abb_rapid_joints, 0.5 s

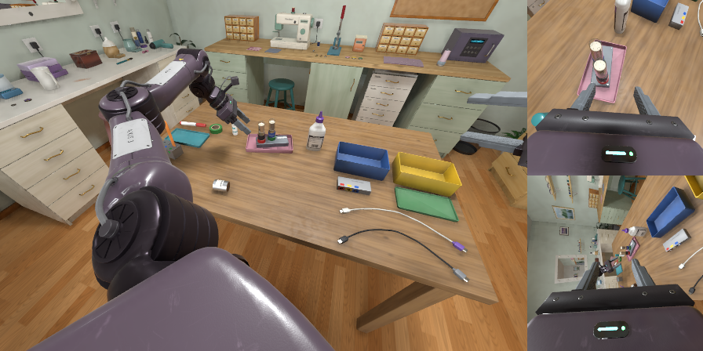R joints 91 28 -67 84 -44 19 160, 590 112 363, 20 92 -33, 13 -36 -93, 60. L joints 119 86 -116 47 -77 37 -154, 453 666 127, 56 -33 -76, -51 -86 0, 70. Torso joints 611. Camera 102 69 545, 41 57 -71, 81 -59 0
T_ROB_R: MoveAbsJ [91.3,27.6,-66.9,83.8,-44.4,19.4,159.8], vmax, fine, tool0;
T_ROB_R: g_MoveTo 59.7;
T_ROB_L: MoveAbsJ [119.4,86.2,-116.1,47.4,-76.9,36.8,-154.3], vmax, fine, tool0;
T_ROB_L: g_MoveTo 70.4;
Set_torso [611.0];

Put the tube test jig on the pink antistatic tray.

T_ROB_R: MoveAbsJ [91.3,27.5,-66.9,83.7,-44.4,19.4,159.7], vmax, fine, tool0;
T_ROB_L: MoveAbsJ [124.6,89.8,-111.7,50.9,-84.4,29.7,-155.6], vmax, fine, tool0;
